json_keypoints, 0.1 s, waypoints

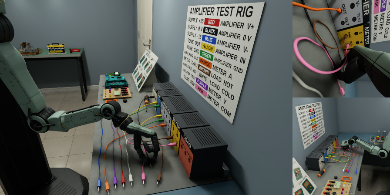R 686 163 18, 47 -41 -78, 74 66 10, 7, tips 17 38 148, 21 75 150, 8 53 90, -13 48 80. Base. Camera 944 -334 576, -44 78 -44, 87 49 1
{"arm": {"points": [629.1, 212.5, 111.4, 675.5, 154.3, 16.4, 695.6, 172.1, 19.1], "thumb": [16.7, 38.0, 148.4], "index": [21.2, 75.4, 150.0], "middle": [8.3, 52.6, 89.9], "ring": [-13.3, 48.3, 79.8]}, "base": [0.0, 0.0, 0.000]}

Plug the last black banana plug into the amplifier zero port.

{"arm": {"points": [628.3, 211.7, 109.5, 676.6, 156.0, 14.2, 692.6, 170.1, 16.5], "thumb": [20.7, 41.1, 148.4], "index": [21.2, 71.4, 150.0], "middle": [8.2, 52.7, 89.9], "ring": [-13.3, 48.2, 79.9]}, "base": [0.4, 0.0, 0.001]}
